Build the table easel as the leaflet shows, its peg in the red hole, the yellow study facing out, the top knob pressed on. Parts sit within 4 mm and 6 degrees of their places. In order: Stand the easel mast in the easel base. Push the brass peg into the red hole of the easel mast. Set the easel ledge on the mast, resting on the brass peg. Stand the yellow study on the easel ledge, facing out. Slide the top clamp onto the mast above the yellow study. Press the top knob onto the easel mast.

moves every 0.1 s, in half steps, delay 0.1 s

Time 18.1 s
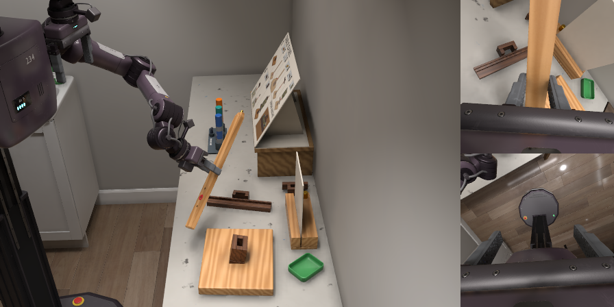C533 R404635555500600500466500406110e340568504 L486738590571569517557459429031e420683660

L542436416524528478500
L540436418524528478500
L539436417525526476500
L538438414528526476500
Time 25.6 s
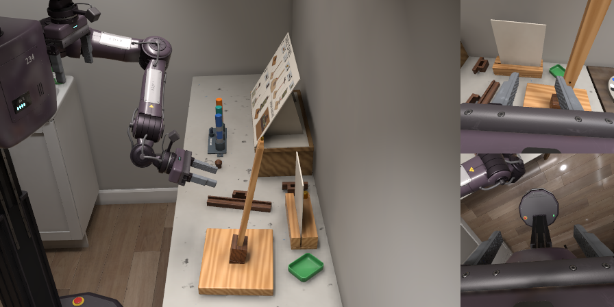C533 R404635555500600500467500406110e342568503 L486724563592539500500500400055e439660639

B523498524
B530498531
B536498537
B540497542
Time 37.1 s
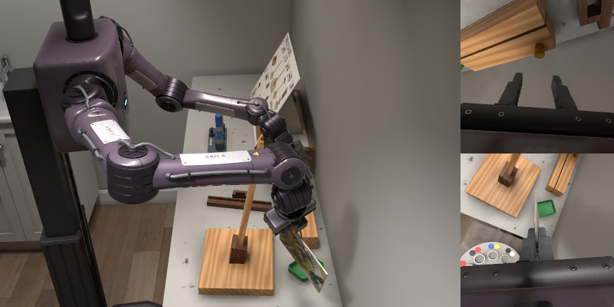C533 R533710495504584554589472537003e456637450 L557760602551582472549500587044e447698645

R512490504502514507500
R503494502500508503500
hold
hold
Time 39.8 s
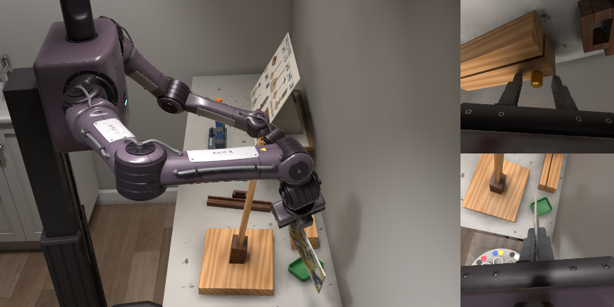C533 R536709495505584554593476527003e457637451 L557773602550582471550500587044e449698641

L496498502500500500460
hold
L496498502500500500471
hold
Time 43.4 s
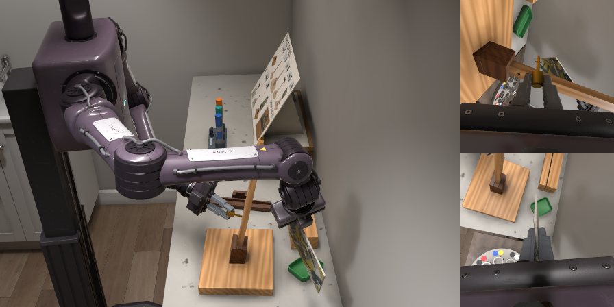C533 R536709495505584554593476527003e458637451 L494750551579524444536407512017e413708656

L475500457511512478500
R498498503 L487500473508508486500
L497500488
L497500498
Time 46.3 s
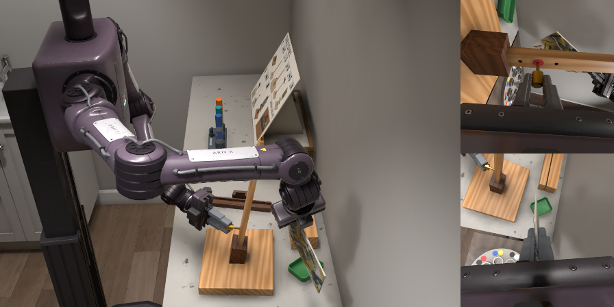C533 R536709495505584554593476527003e458637451 L495752540578514439517402499017e417711647

L509500502
L507500500
L507500500
L509500502
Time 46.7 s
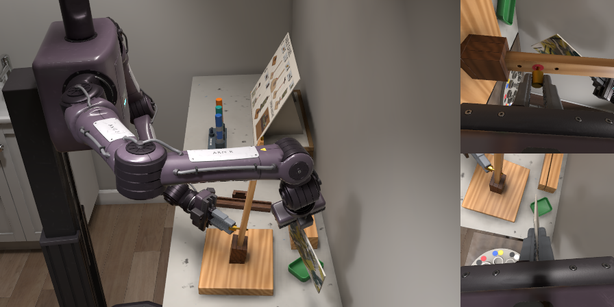C533 R536709495505584554593476527003e458637451 L497752540578514439518402499017e419711647

L509500502
L509500502
L506500502
hold
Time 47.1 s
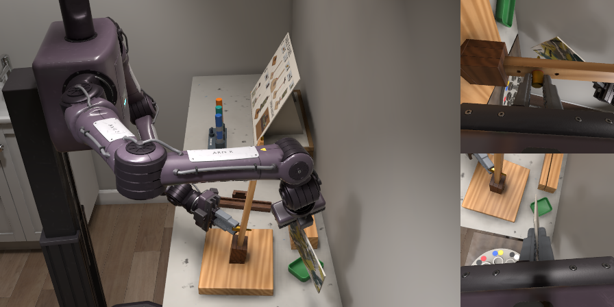C533 R536709495505584554593476527003e458637451 L500753539578514439517402499017e420710646

hold
L500498503500500500519
hold
hold
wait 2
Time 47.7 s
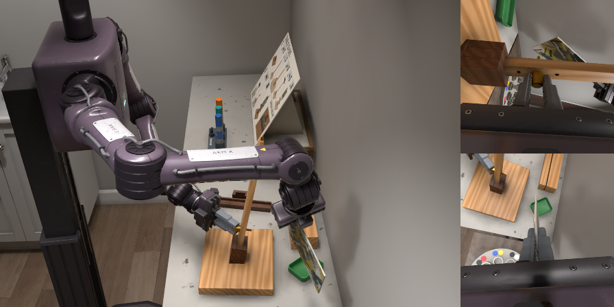C533 R536709495505584554593476527003e458637451 L500753539577515438518402499017e420710646

hold
hold
hold
L493498500
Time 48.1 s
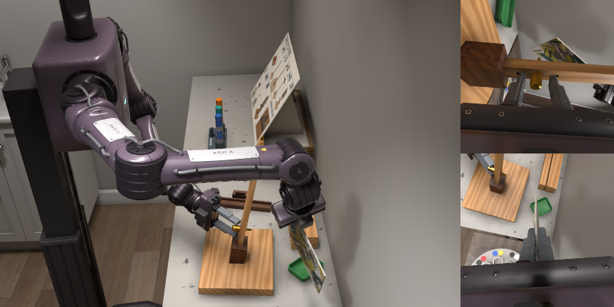C533 R536709495505584554593476527003e458637451 L500753540578515439518402499036e420710646

L487498501
L478496503e500498507
L465492507
L455490514506500499522
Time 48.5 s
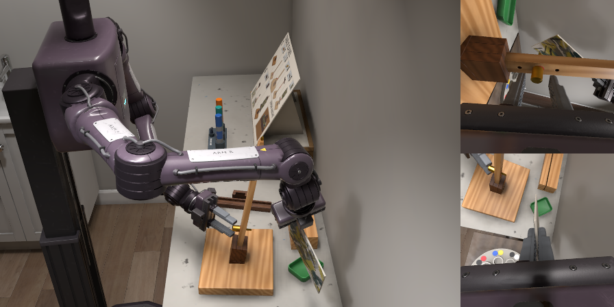C533 R536709495505584554593476527003e458637451 L497752540577515438518402499036e419710647

L442494525514504498500
L442498542522506497500
L450504558534508495500
L464510570543510492500
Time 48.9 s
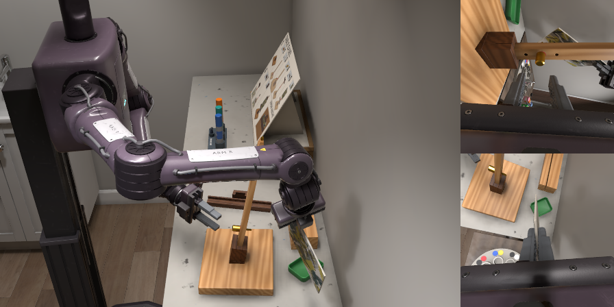C533 R536709495505584554593476527003e458637451 L485751547576522439516402485037e415708655

L480514582552512491500
L492516588556514491500
L501518593557514490500
L506520594557514490500e515452553
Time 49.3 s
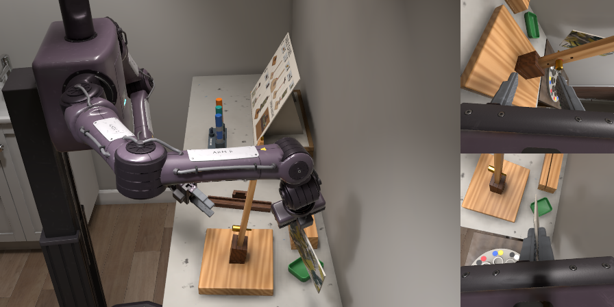C533 R536709495505584554593476527003e458637451 L482755565572541444507416446058e415699670

L509518593557514490500e516452546
L510518594556514491500
L512520595558514493500
L511526597558514493500
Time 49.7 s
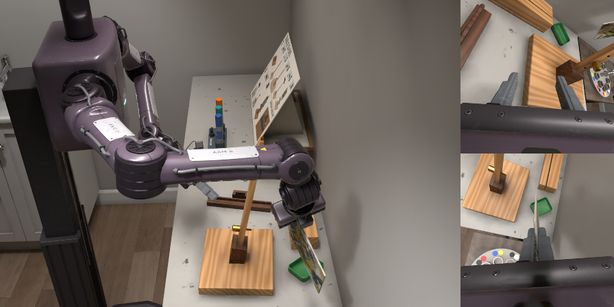C533 R536709495505584554593476527003e458637451 L484759586570558459494448415058e417689681

L509532593556514494500
L509536586551512495500
L508536570541510498500
L504534555531508498500
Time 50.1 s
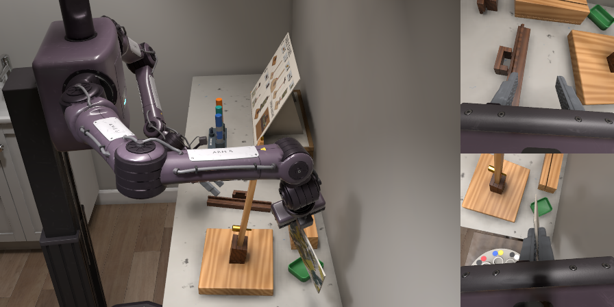C533 R536709495505584554593476527003e458637451 L486767605569569478483486402058e418683686

L501524536521504498500
L500516520511502498500
hold
hold
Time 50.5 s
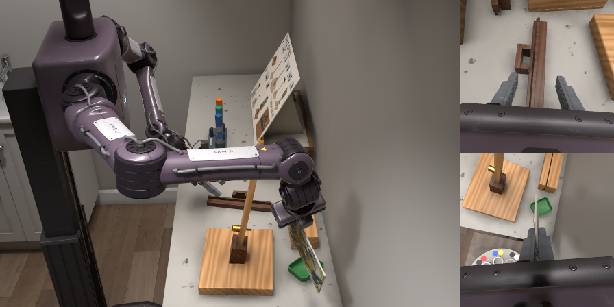C533 R536709495505584554593476527003e458637451 L487772612569571486480500402058e418683686

hold
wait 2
L497506500
L497514500
L497524500
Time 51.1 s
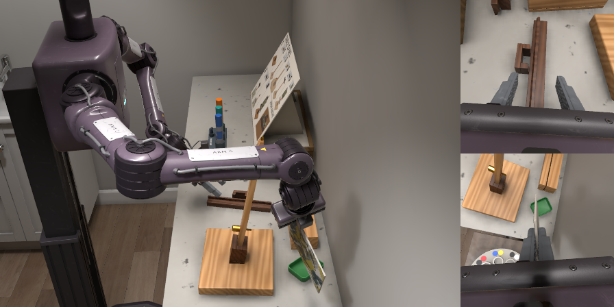C533 R536709495505584554593476527003e458637451 L487773612569571485480500402058e418683686

L497534500
L497538500
L497538500
L497532500
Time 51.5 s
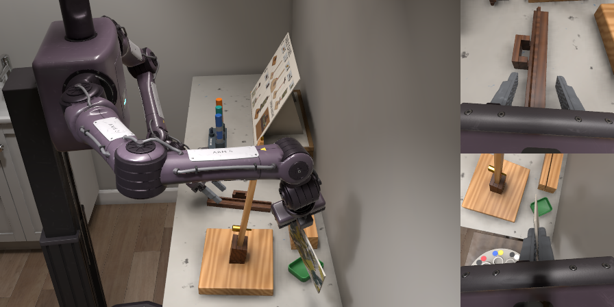C533 R536709495505584554593476527003e458637451 L487781612569570485480500402058e419688682

L496524502
L498514503
L499506502
L499502502
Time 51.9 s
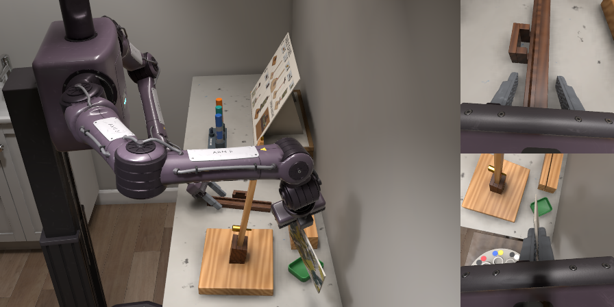C533 R536709495505584554593476527003e458637451 L487786612569570485480500402058e419690680

L497500500
L497500500500500500460
L497500500500500500460
L499498502500500500460
hold
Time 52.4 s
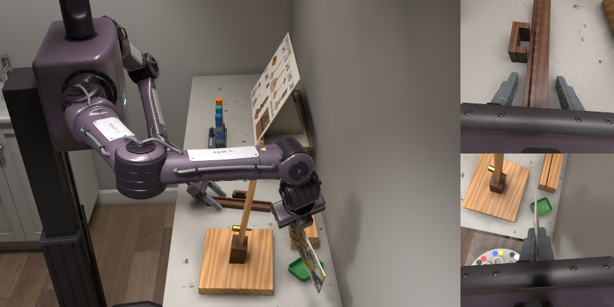C533 R536709495505584554593476527003e458637451 L487786612569571486480500402054e419690680

L498498503500500500460
L496500502500500500467
hold
hold
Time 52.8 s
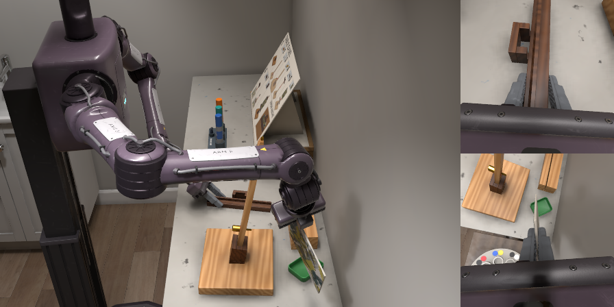C533 R536709495505584554593476527003e458637451 L487786612569571486480500402033e419690680

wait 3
L499494502
L499486502
L500472500e507486510
L501460498498502499500
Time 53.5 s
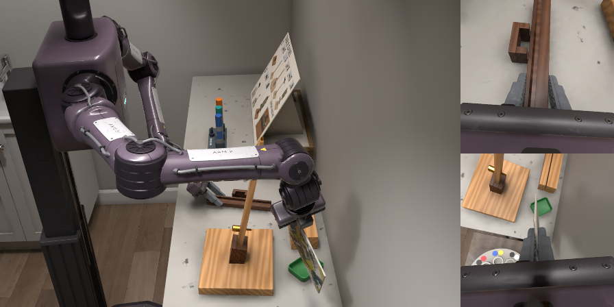C533 R536709495505584554593476527003e458637451 L487783612569571486480500402033e420688682

L506442495498506499500
L513426489497510498500
L526412482494516498500
L535404473491522498500
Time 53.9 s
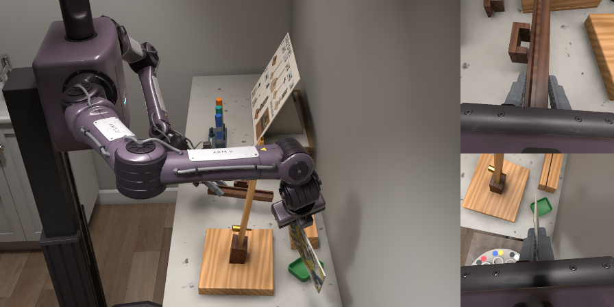C533 R536709495505584554593476527003e458637451 L489770610568570480474498404033e420682686

L543396465492528497500
L548392458491532496500
L549392454491532496500
L549392454491534496500
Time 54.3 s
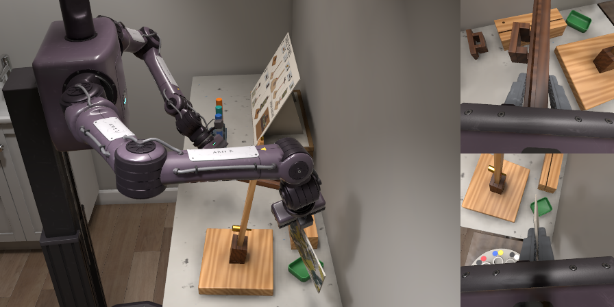C533 R536709495505584554593476527003e458637451 L501744600562567459451493413033e423669693

L546392454492534497500
L544392458492532497500e548466495
L540390455492532497500
L540390455494532498500
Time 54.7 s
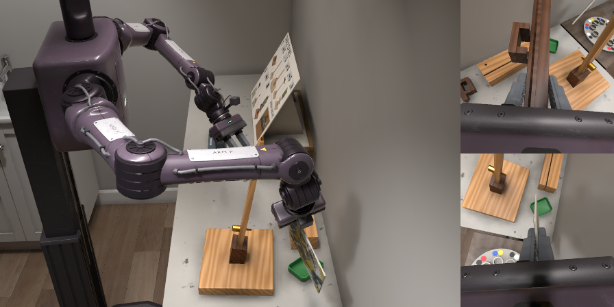C533 R536709495505584554593476527003e458637451 L510724591552563443432490427033e430664693

L536390454496532499500
L532390454496532499500
L529388454497532500500
L524388453500534500500
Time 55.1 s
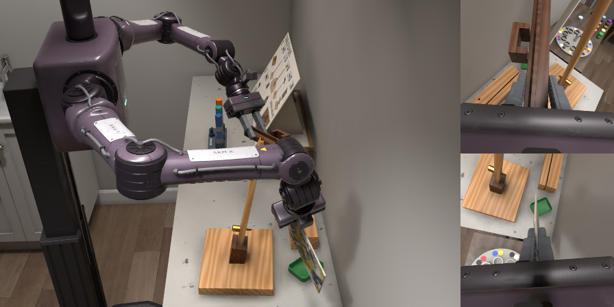C533 R536709495505584554593476527003e457637451 L518699581536562430416488447033e443657688

L515390449502536501500
L504396444500538503500e574440440
L491410438504542505500
L477428436506544505500
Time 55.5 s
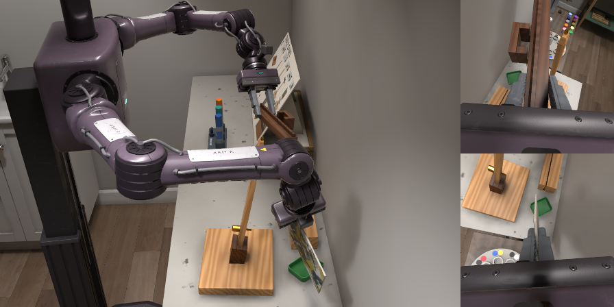C533 R536709495505584554593476527003e457637451 L522676568513563424405487473033e458646677

L471450442508540506500
L468472452508534506500
L472488467506526505500
L480500483503516502500
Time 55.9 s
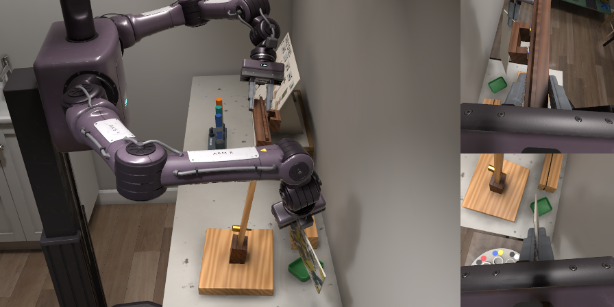C533 R536709495505584554593476527003e457637451 L516667556487568428402483501033e470633661

L488502496502508501500
hold
hold
hold
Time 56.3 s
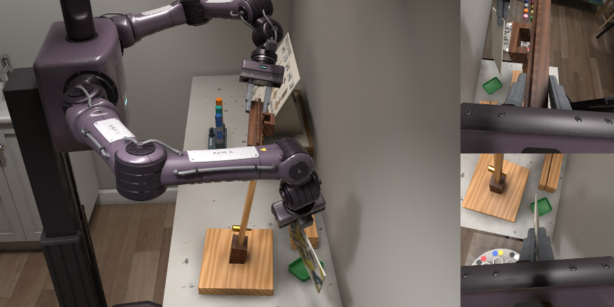C533 R536709495505584554593476527003e457637451 L514667554483569430402481506033e472630656

hold
hold
L496498499
hold
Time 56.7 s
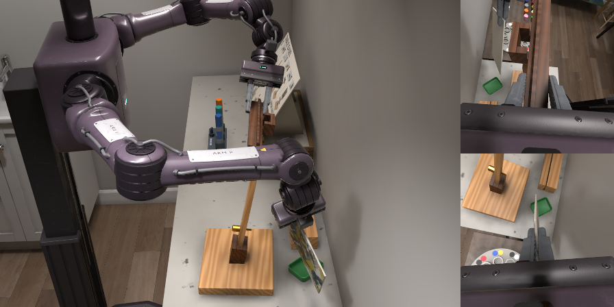C533 R536709495505584554593476527003e457637451 L514668554483570430402481506033e472630656

hold
hold
L495502504
L493508502
L490516503
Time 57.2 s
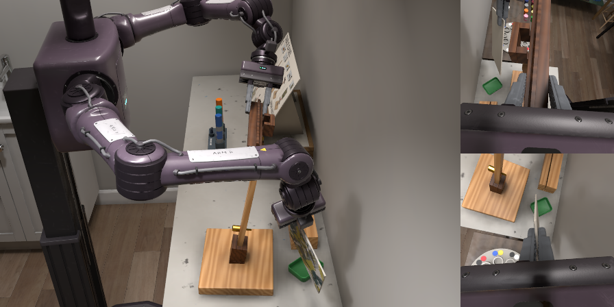C533 R536709495505584554593476527003e457637451 L514669554483569430402482506033e472631656

L489522505
L491524506
L491526506
L492524504
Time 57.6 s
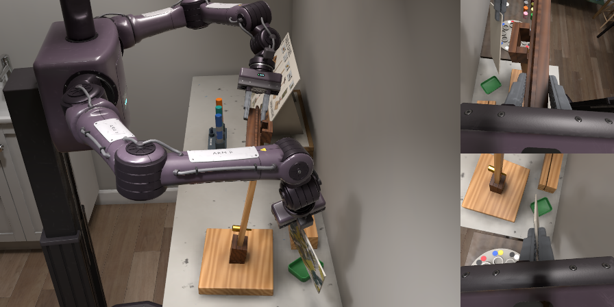C533 R536709495505584554593476527003e457637451 L513673554483569430402482506033e471633657

L490524503500502500500
L490526503
L489530502
L488542503
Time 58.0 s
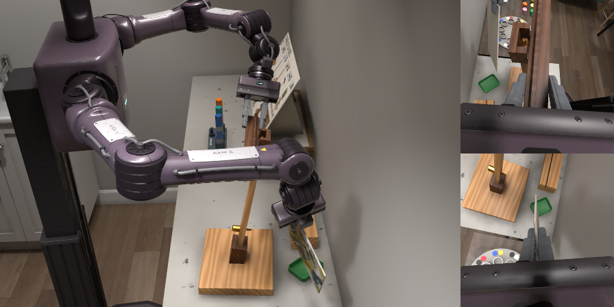C533 R536709495505584554593476527003e457637451 L512680554482570431402481506033e471636658

L485554504
L485566504
L482572504
L482576504
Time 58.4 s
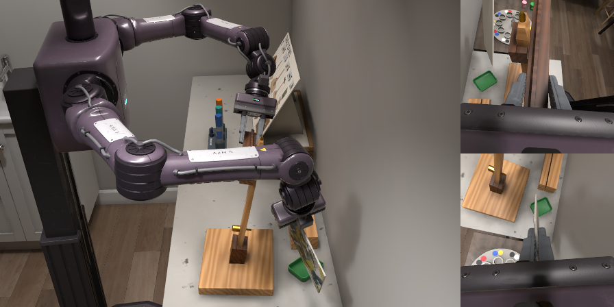C533 R536709495505584554593476527003e457637451 L509693554482570431402481506033e471643660

L480576503
L480576503
L482578504
L482576504
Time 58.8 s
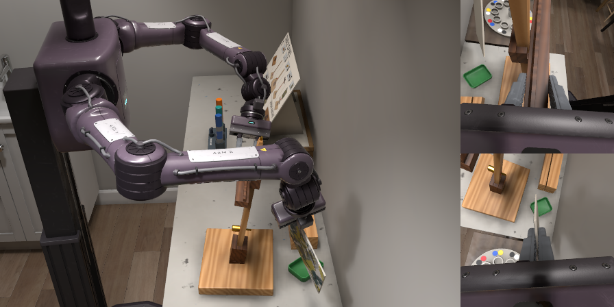C533 R536709495505584554593476527003e457637451 L506711554482570430402481507033e469651661

L482576504
L482576504
L483574503
L483574503
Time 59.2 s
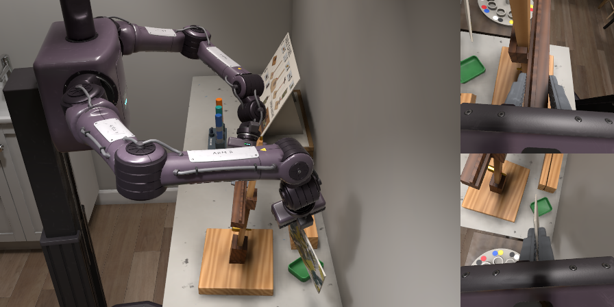C533 R536709495505584554593476527003e457637451 L503728555482570430402481507033e468659661

L483570503
L485558504
L486546505
L490532503
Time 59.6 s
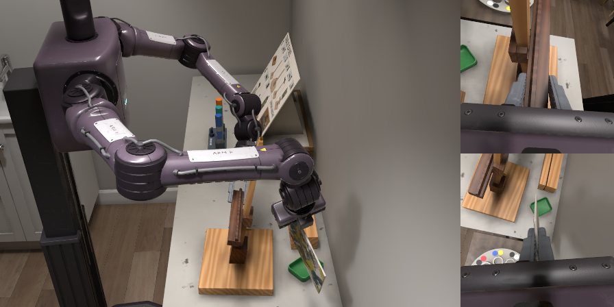C533 R536709495505584554593476527003e457637451 L500744555482569430402481506033e466667658

L492522501
L493512502
L495506504
hold
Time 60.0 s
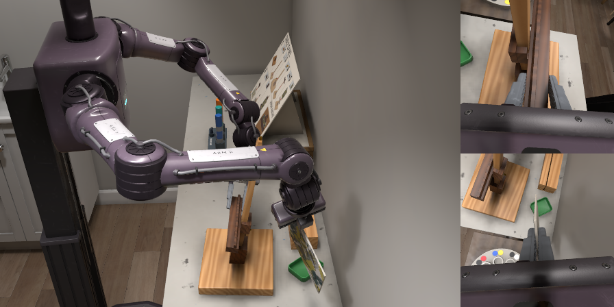C533 R536709495505584554593476527003e457637451 L499748555482569430402482506033e465669657

L496500502
hold
hold
L496500502502500501517
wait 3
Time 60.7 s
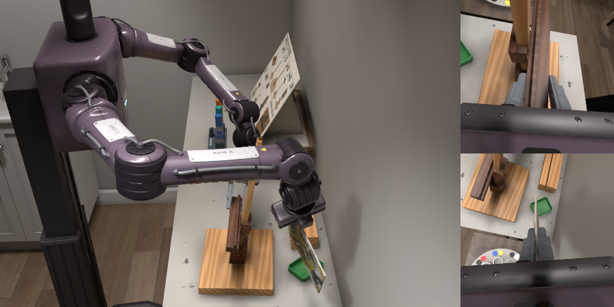C533 R536709495505584554593476527003e457637451 L499748555482569430402481506037e465669657

hold
hold
R496496502503500500500
R487490498506502499500 L499492504
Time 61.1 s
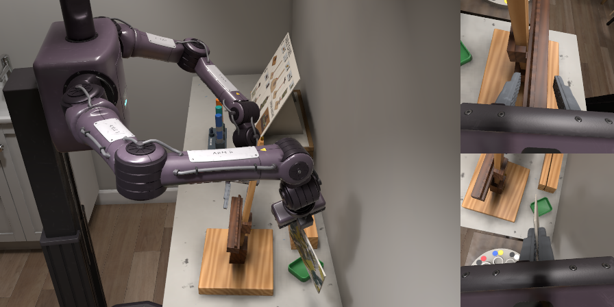C533 R536709495505584554593476527003e457637451 L499748555482570430402481506050e466669657

R476482492507506498500 L501484508
R459472482514510495500 L502472511
R441462472519512494500 L503462517
R424452462523516492500 L507450528498498499500
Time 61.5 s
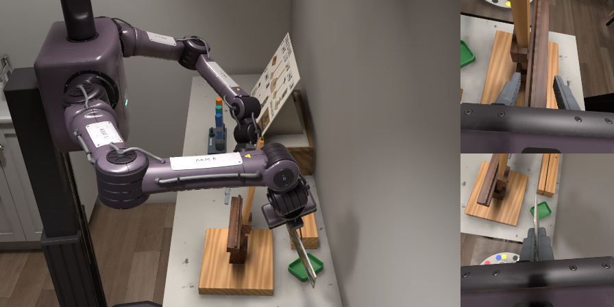C533 R530705492510579561594472520003e449638447 L500744557482570430402481506050e465667659

R412446458526520492500 L512440538497498500500
R404444459528520496500 L514438555496496502500
R400446464526516499500e386524496 L516442569494492505500
R401448482526512502500 L518450587491486506500
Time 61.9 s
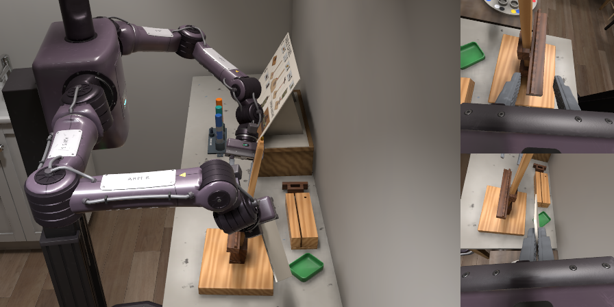C533 R510694482524565572594466500003e421641440 L503731566484568428402480504050e463661667

R403450503528508506500 L515460601491484506500
R413452528527504510500e426500513 L509470606491484506500
R425452549528500513500e441490513 L504476607489484505500
R442456572527496517500e465500511 L497482592492484504500
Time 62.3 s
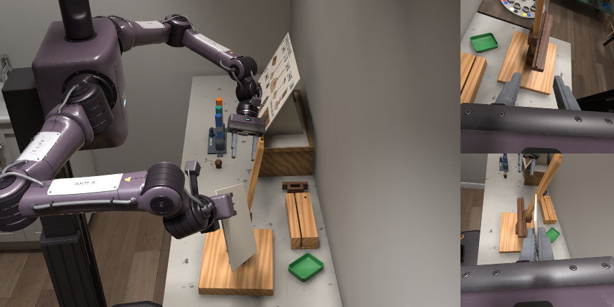C533 R491683484525550583595473488003e399645442 L506723589490562422403476493050e452657681

R461460590526494519500e485520507 L494488575495486504500
R480466602519492521500 L497494552496492502500
R496472611512492524500 L498496530497496500500
R508482618504492525500 L499498514
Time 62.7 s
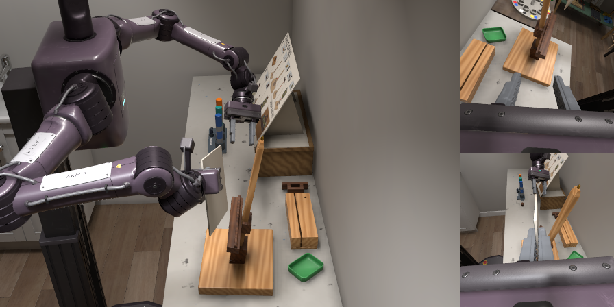C533 R483675505514540591599490489003e394648444 L505721603496559419405474486050e441655690

R515488618495490526500 L498498506
R520494614484490528500
R524500609473490527500
R525504601465490524500
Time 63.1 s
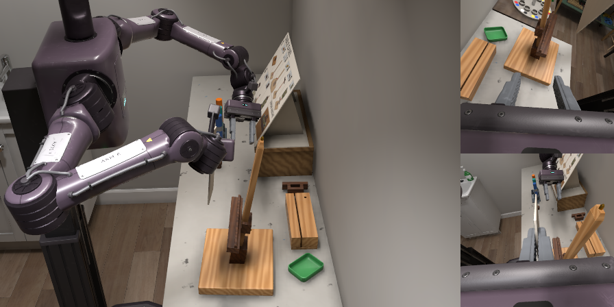C533 R487673530498548588599511497003e411646440 L505721604496559419405474485050e440655690

R525506591457488521500
R526510576453490517500e666420555
R525512563448490514500e654412581
R528516550444490509500e636406602
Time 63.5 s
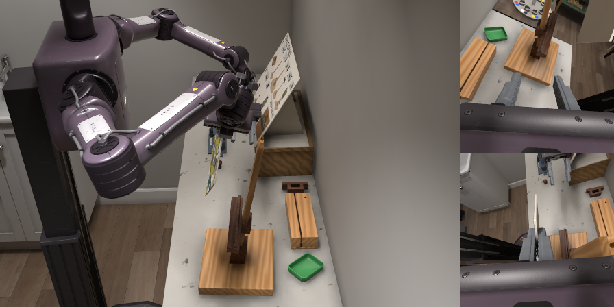C533 R493675548481573566597526498003e447632446 L505721604496559419405474485050e440654690

R530522540442490505500e618408624
R538530526444490499500e591412633
R544538515448490494500e563414641
R545542503457492491500e542438625
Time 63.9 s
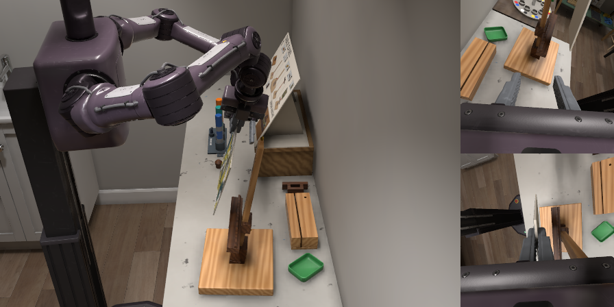C533 R502682556476593527596526494003e472611472 L505721605496558419405474485050e440655691

R541538495467492491500e529462603
R529530491479494492500e517478575
R519520491488496493500e509486549
R508510493 L496498495
